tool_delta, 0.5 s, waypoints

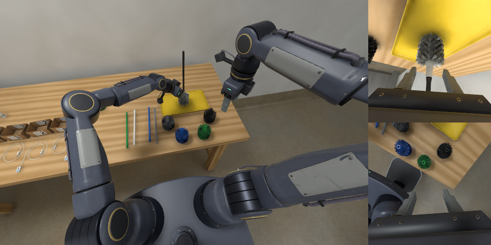R 169 391 350, 0 100 0, 68 0 73, 60. L -10 585 612, 52 72 46, -66 0 75, 60. Camera 1533, 0 83 56, 100 0 0

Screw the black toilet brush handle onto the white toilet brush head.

R500501500500500500500 L495500422500499500500
